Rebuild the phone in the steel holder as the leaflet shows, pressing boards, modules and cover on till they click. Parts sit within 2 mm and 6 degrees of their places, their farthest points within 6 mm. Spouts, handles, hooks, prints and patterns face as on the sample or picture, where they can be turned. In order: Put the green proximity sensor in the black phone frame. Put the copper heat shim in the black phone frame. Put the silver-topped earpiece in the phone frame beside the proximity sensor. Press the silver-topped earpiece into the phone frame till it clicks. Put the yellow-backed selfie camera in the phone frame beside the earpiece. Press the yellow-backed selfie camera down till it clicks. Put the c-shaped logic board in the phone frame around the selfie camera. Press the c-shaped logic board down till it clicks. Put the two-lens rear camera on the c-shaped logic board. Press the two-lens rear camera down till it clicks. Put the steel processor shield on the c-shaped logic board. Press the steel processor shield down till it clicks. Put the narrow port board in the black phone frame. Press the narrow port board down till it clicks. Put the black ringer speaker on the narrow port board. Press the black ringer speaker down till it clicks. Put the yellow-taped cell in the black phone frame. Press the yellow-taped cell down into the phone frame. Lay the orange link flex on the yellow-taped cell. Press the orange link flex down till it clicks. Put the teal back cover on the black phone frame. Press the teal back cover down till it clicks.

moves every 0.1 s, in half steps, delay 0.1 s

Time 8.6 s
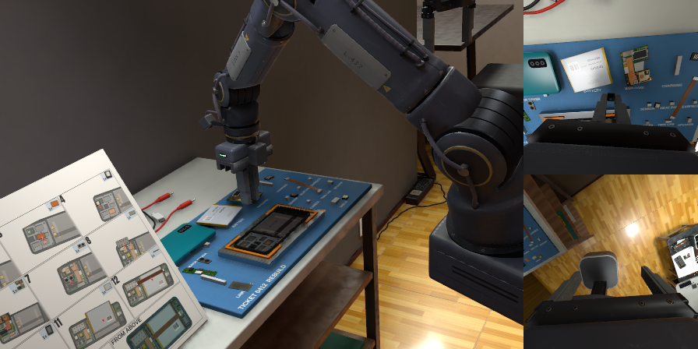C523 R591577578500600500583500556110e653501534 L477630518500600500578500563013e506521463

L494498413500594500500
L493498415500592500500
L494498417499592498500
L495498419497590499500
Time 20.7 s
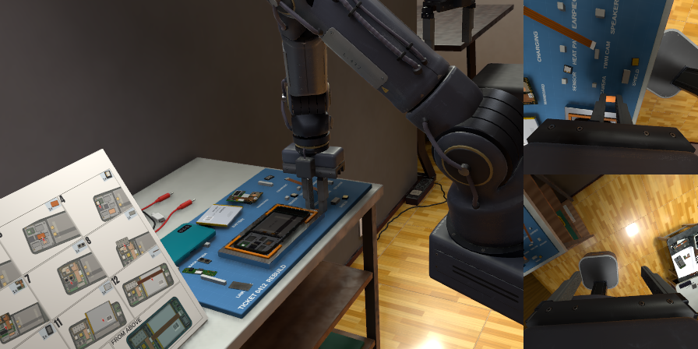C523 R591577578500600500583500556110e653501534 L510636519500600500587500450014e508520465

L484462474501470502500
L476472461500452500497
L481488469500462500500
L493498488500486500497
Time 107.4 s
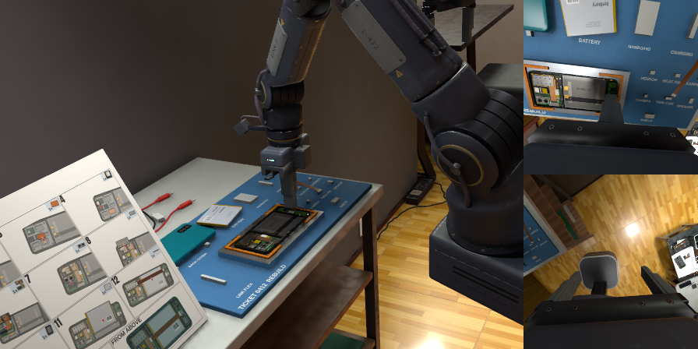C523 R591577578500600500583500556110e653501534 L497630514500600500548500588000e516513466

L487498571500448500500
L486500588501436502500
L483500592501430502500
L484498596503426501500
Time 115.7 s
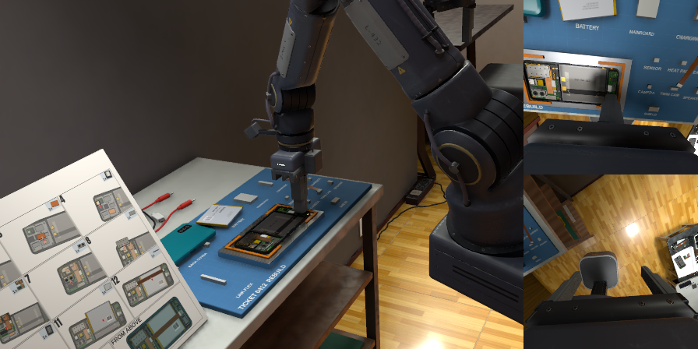C523 R591577578500600500583500556110e653501534 L502632509499600500554500584000e518511465

L502532499
hold
hold
L501506497
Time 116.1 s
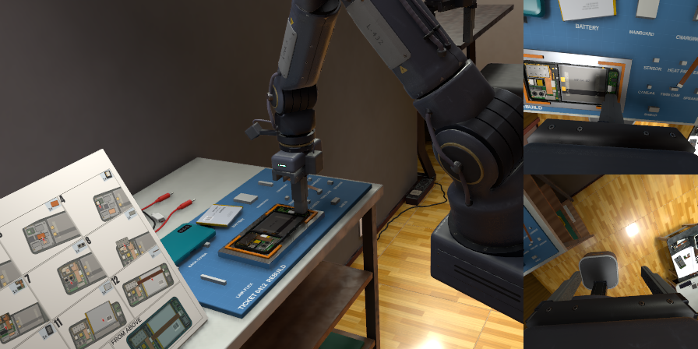C523 R591577578500600500583500556110e653501535 L502632509498600500554501584000e518511466

L501484497
L502482499501500497500
L503486498
hold
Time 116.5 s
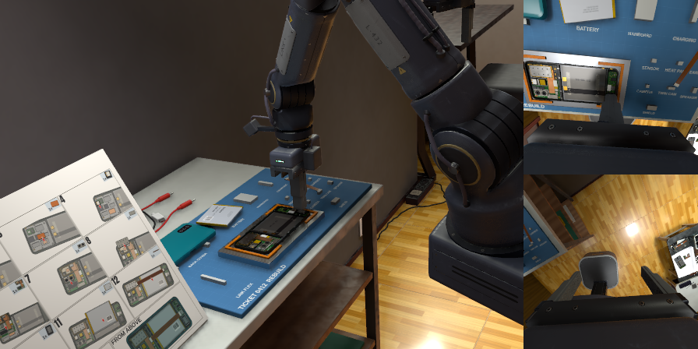C523 R591577579500600500583500556110e653501534 L502630509500600500554500584000e519510463

hold
L489498502500510500540
L475498506500524500540
L453498512500548500540
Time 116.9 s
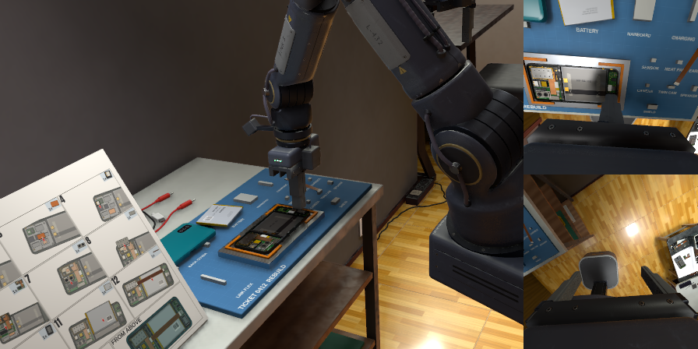C523 R591577578500600500583500556110e653501534 L499630510500600500560500580000e518511463

L434498519500568500540e457530495
L421498520500578500540e452538494
L415500521501584502540e451542497
L415500521501588502540
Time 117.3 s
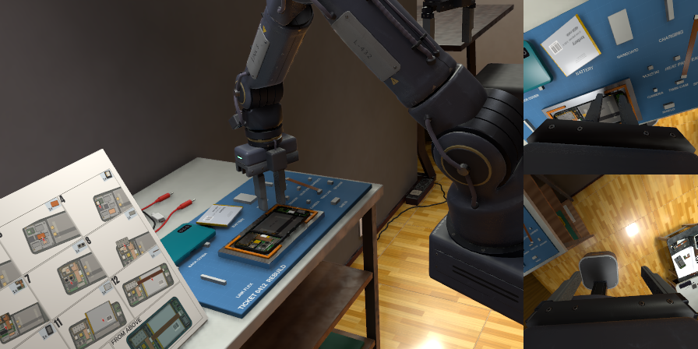C523 R591577578500600500583500556110e653501534 L484630514500600500592500538043e509518462

L415498521501588502534
L419502521500582500500
L425508520499576503500
L446514514499558503500
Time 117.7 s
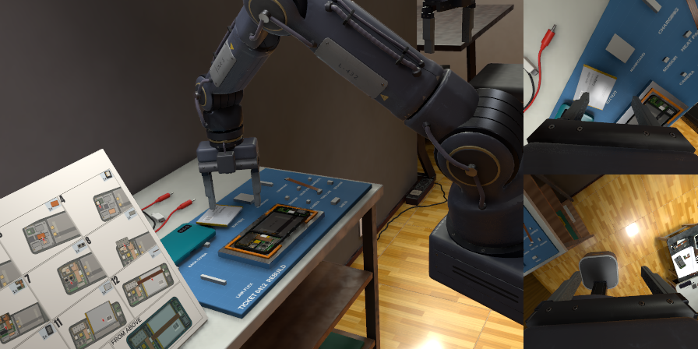C523 R591577578500600500583500556110e654501534 L467631519500600500598500480077e500527463

L466516509501538502500
L486510504501518502500
hold
hold
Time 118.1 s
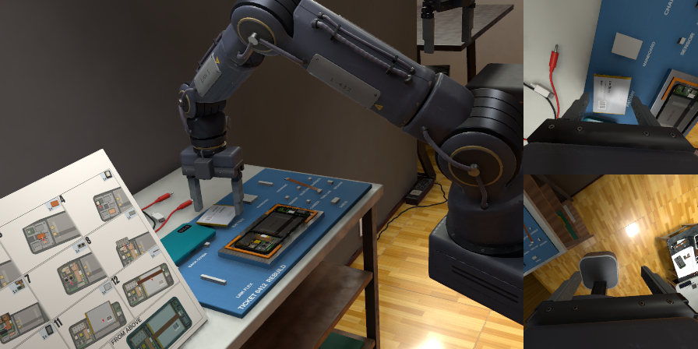C523 R591577578500600500583500556110e654501534 L462633520500600500593500463077e497531464

L502498499500500500500
hold
hold
hold
L502504499500500500497
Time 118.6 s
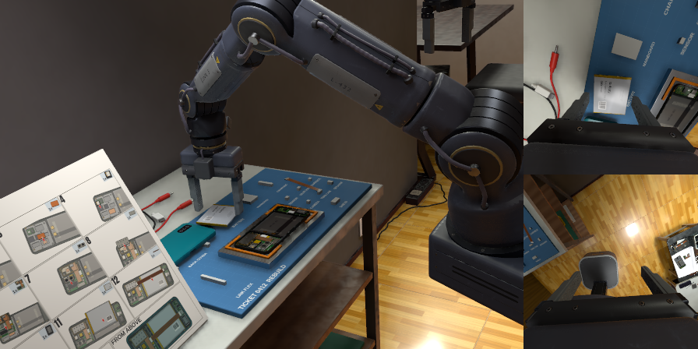C523 R591577578500600500583500556110e653501534 L462633520500600500593500463077e497532464

L501510502
L501512502
L502508499
hold
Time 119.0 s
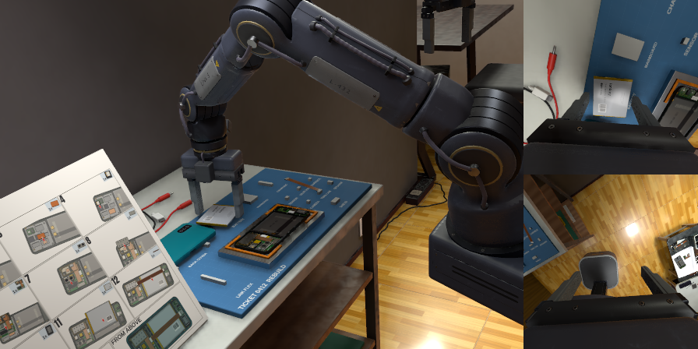C523 R591577578500600500583500556110e653501534 L462635520500600500593500463074e496533465

L502500499500500500497
hold
L502498499500500500497
hold
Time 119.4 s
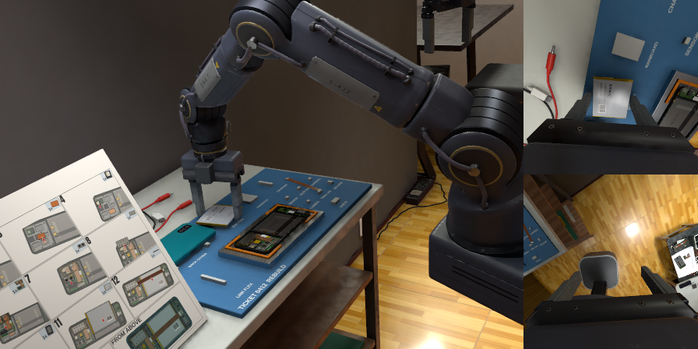C523 R591577578500600500583500556110e654501534 L462635520500600500593500463068e496533465

L502498499500500500497
hold
L502498499500500500497
hold
L502496499
L503486498500498500500
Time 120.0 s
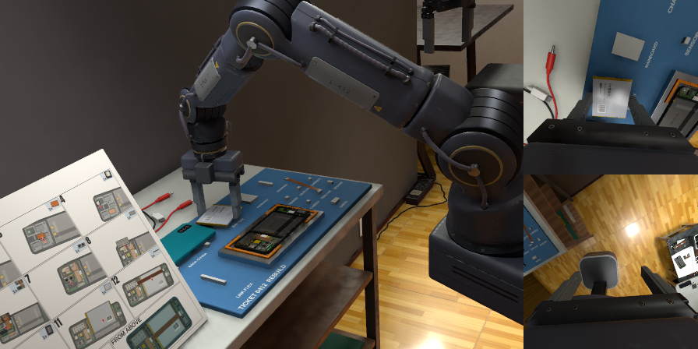C523 R591577578500600500583500556110e653501534 L462635520500600500593500463066e496533465

L505476497500490500500
L512470493501472502500
L519470489500450500500
L525478483500430500500
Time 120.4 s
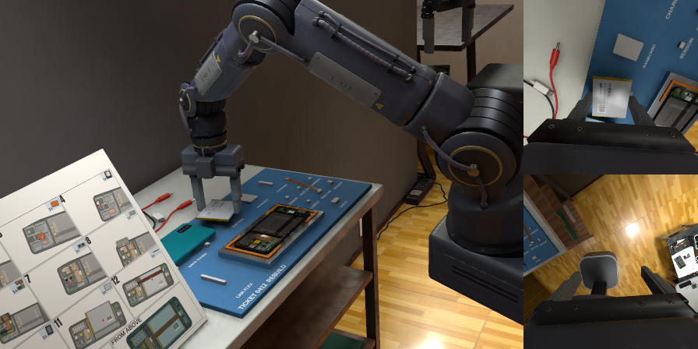C523 R591577578500600500583500556110e654501534 L463631519500600500597500476066e499528463

L530490480500416500500
L534498479500410500500
L534498479500408500500
L533498478500408500500
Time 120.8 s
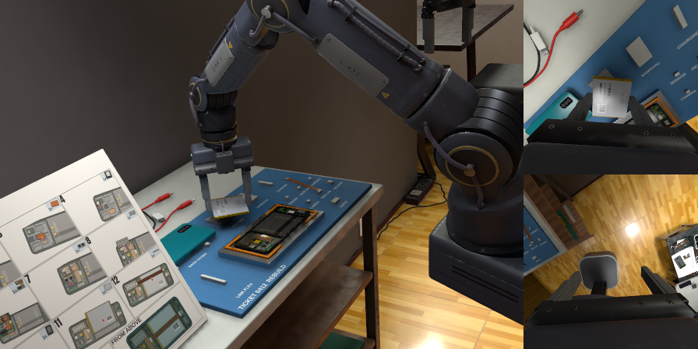C523 R591577578500600500583500556110e653501534 L469629516500600500594500535066e505522464

L531498479500410500500e521478499
L531498479500408500500
L531498479500408500500
L533498478500408500500
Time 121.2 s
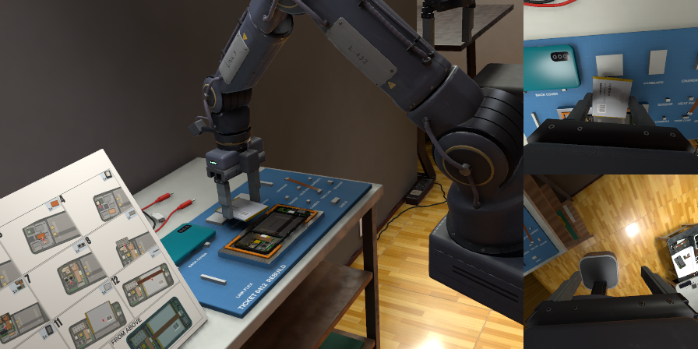C523 R591577578500600500583500556110e653501534 L475629511500600500553500585066e510517464

L534498479500408500500
L531498479500410500500
L531498479500410500500
L533498478500406500500
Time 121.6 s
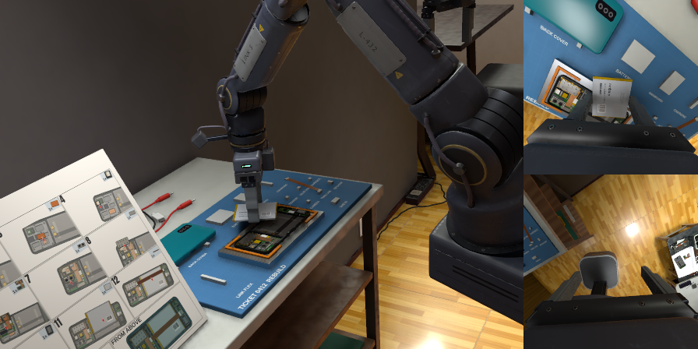C523 R591577578500600500583500556110e653501534 L482629507500600500491500600066e516513465

L534498479502408499500
L531498479502410499500
L528500481500418500500
L521504485500438500500
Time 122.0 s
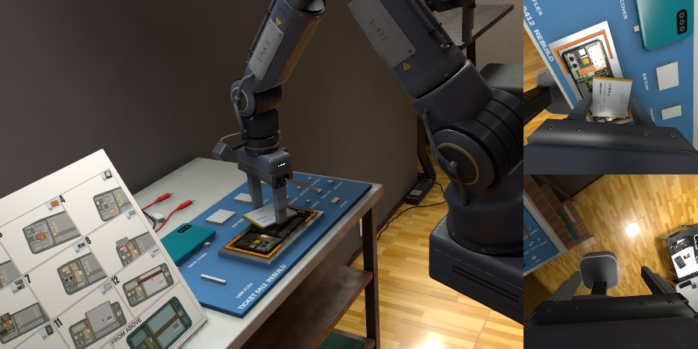C523 R591577578500600500583500556110e653501534 L488629503500600500432500573066e522509466

L515508491500460500500
L509506495500480500500
hold
hold
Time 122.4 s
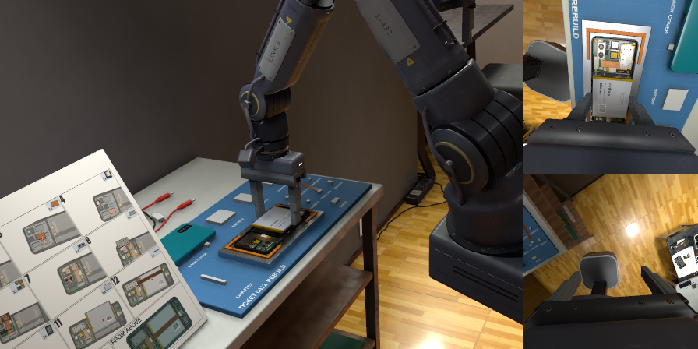C523 R591577579500600500583500556110e653501534 L491631501500600500415500553066e523509468

hold
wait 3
L501502497
L501504497
L501506497
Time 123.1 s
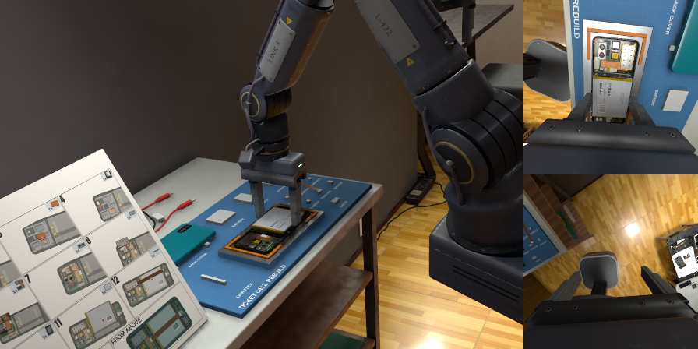C523 R591577578500600500583500556110e653501534 L491632501500600500416500554066e522509468

hold
hold
hold
L503500501500500500503
hold
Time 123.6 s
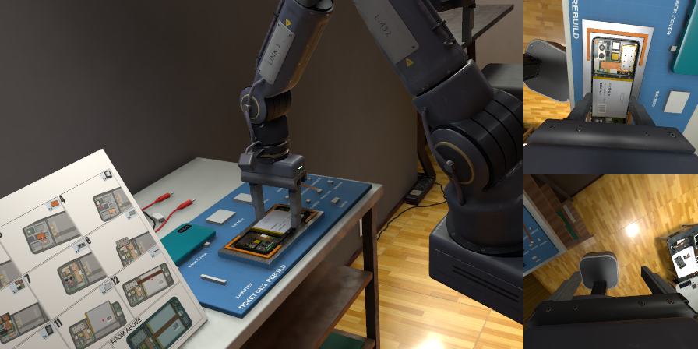C523 R591577578500600500583500556110e653501534 L491632501500600500416500554066e522509468

L502496499
L502490499
L502490499
hold
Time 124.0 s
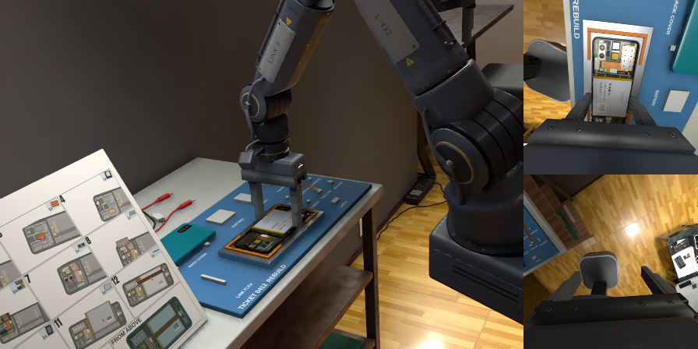C523 R591577578500600500583500556110e653501534 L491631501500600500416500554069e523509468

hold
L499498498
hold
L502498499
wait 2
L502502499
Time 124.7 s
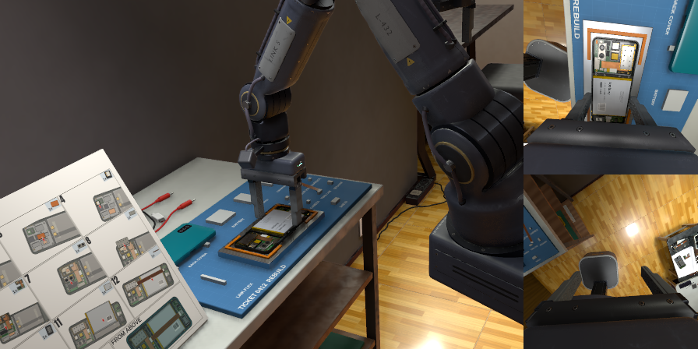C523 R591577578500600500583500556110e653501534 L491631501500600500416500554069e523509468

L502504499
L502504499
L502504499
hold
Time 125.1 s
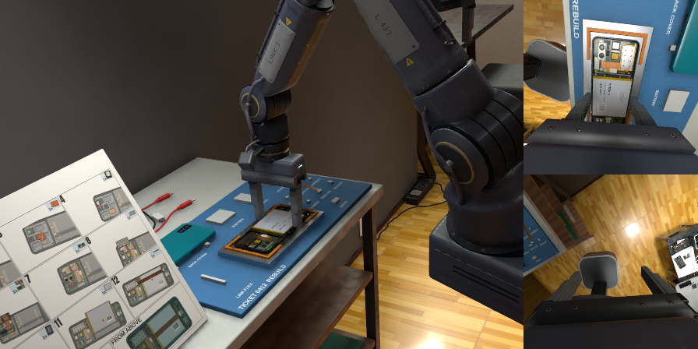C523 R591577578500600500583500556110e653501534 L491632501500600500416500554069e522509468

hold
hold
L502498499500500500497
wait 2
L502498499500500500497
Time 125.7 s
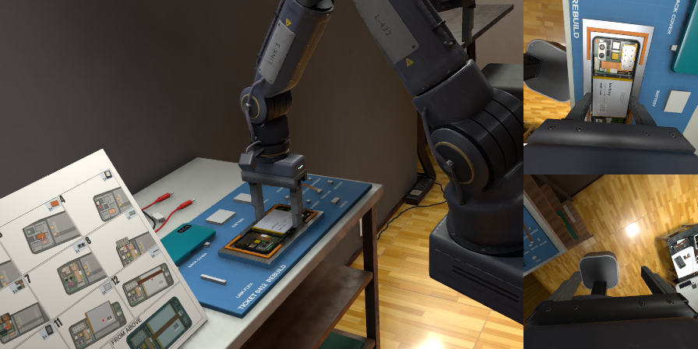C523 R591577578500600500583500556110e653501534 L491632501500600500416500554066e522509469

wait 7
L503498501
hold
hold
hold
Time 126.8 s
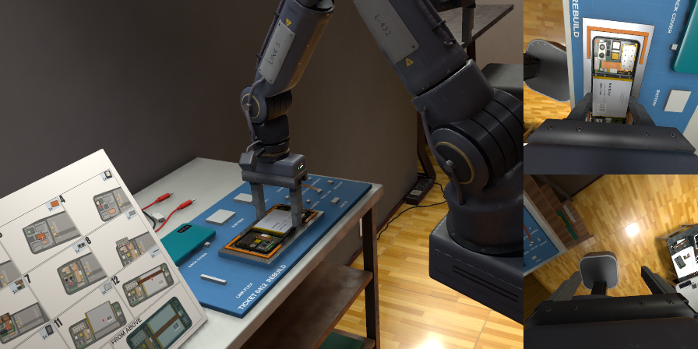C523 R591577578500600500583500556110e653501534 L491632501500600500416500554066e522509469

L502496499
L502494499
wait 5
L499500498
L498500497
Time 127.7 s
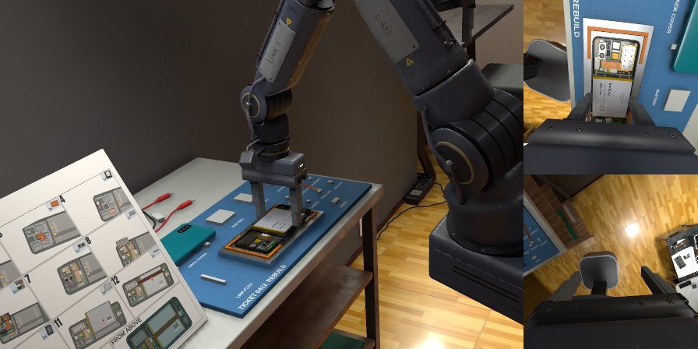C523 R591577578500600500583500556110e653501534 L491632501500600500416500554066e522509469

L500500496
L501500497
hold
hold
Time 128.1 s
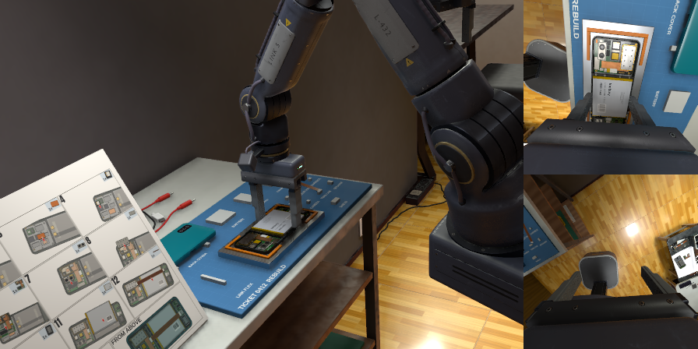C523 R591577578500600500583500556110e653501534 L491632501500600500416500554066e522509469

L502500499501500502503
hold
L502496499
L502490499500500500500
L502488499
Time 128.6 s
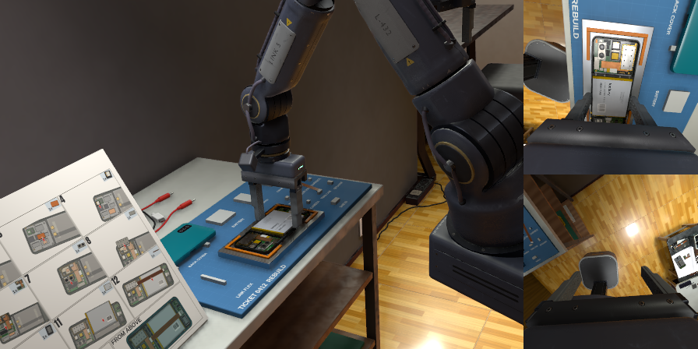C523 R591577578500600500583500556110e653501534 L491632501500600500416500554069e523509468

hold
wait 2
L501500497500500500461
hold
L502498499
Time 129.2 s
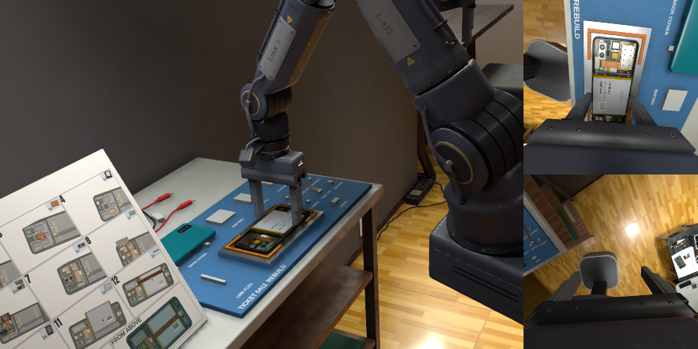C523 R591577578500600500583500556110e653501534 L491631501500600500416500554069e523508468

hold
hold
hold
L502500499
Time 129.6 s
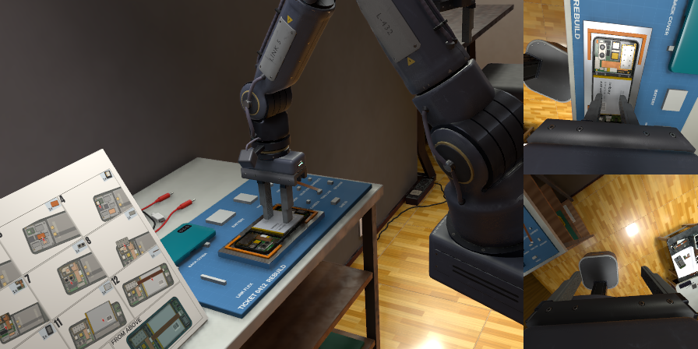C523 R591577578500600500583500556110e653501534 L491631501500600500416500554030e523508468

L502502499
L503506501
L502510499
L502518499
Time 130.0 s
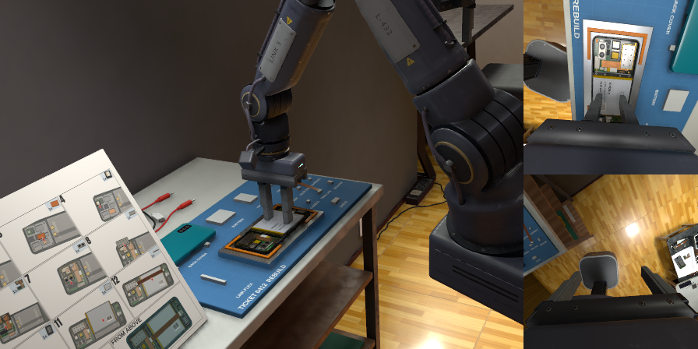C523 R591577578500600500583500556110e653501534 L491632501500600500416500554030e523509469

L502528499
L502534499
hold
hold
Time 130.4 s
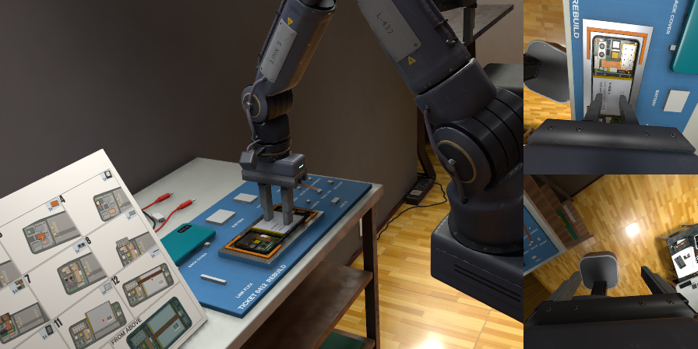C523 R591577578500600500583500556110e653501535 L491632501499600499416500554030e522509470

hold
hold
L501538497
L501542497
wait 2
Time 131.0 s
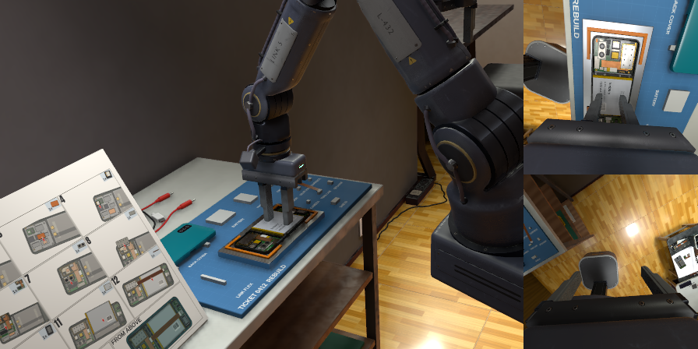C523 R592577578500600500583500556110e653501535 L491632501499600499416500554030e522509470

hold
L502512499
L502488499e503492477
L502482499
L502484496
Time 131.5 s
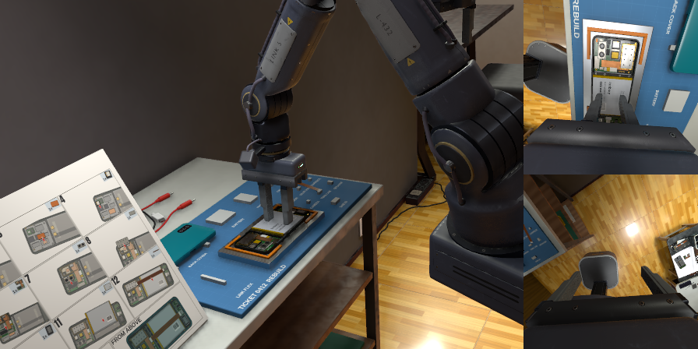C523 R591577579500600500583500556110e653501535 L491631501500600499416500554030e523509467

hold
hold
L500500500500510500540
L500500500500522500540
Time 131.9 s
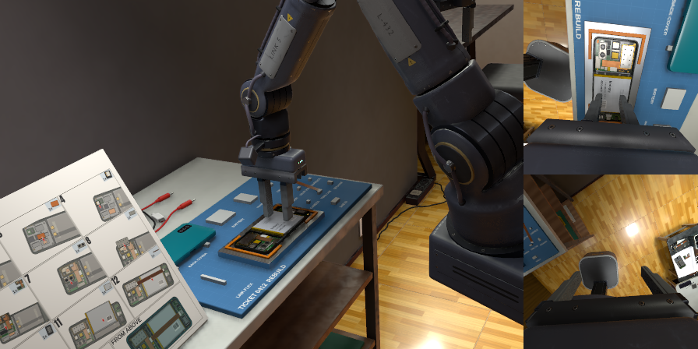C523 R591576578500600500583500556110e653501534 L491630501500600500416500554030e523508467

L503500501500542500540
L504498502498560501540
L504498502498574501540
L502498503498580501540
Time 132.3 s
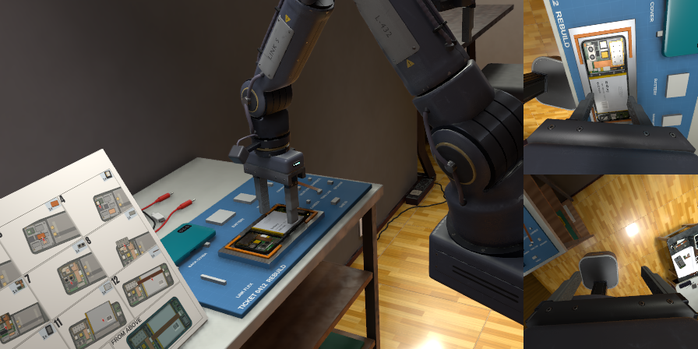C523 R591577578500600500583500556110e653501534 L491630502499600499439500580070e522509465

L502500503498582501538
L502500503497580499500
L504500502497580499500
L504500502497580499500
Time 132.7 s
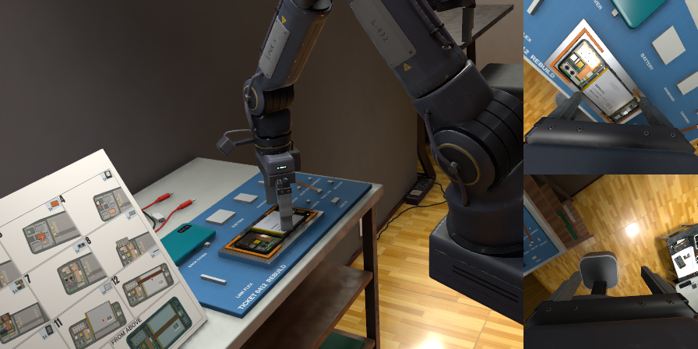C523 R591577578500600500583500556110e653501534 L491630503499600498493502600109e519510463

L505498504497578499500
L502498503499572498500
L502502503500554500500
L503504501500534500500
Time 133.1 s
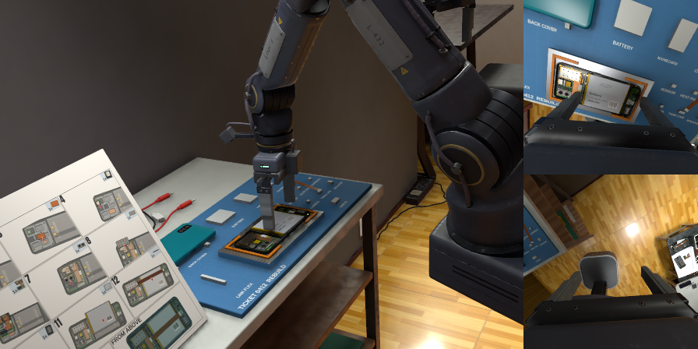C523 R591577578500600500583500556110e653501534 L492630503499600498546503589109e517511461

hold
L502500499500504500500
hold
hold
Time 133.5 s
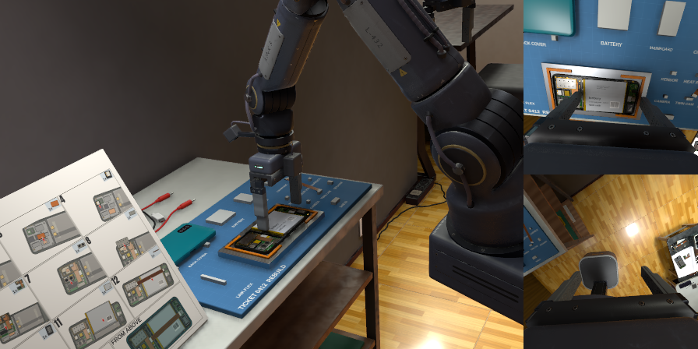C523 R591577578500600500583500556110e653501534 L492630504498600498555503584109e517511461

L501506497
L501510497
L501510497
L500508500
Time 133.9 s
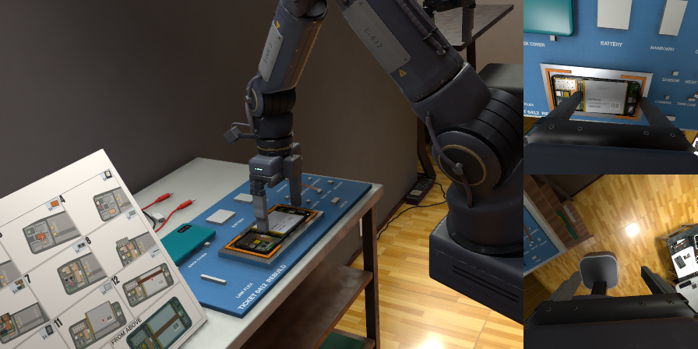C523 R591577578500600500583500556110e653501534 L492632503498600498554503584109e516512462

hold
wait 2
L502498499500500500491
hold
hold
